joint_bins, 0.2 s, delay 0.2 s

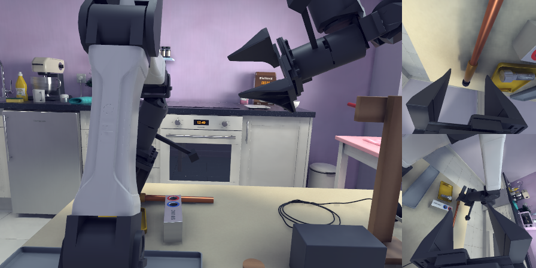R joints 51 1 99 16 68 108, 283 135 303, 23 89 -40, 54 22 81, 75. L joints -2 22 96 61 113 91, 427 339 41, 0 40 -92, -100 -5 -3, 74. Camera -198 197 288, 98 0 -19, 1 -100 3

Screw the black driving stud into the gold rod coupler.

128 128 128 128 128 128 254 128 126 116 144 128 128 254
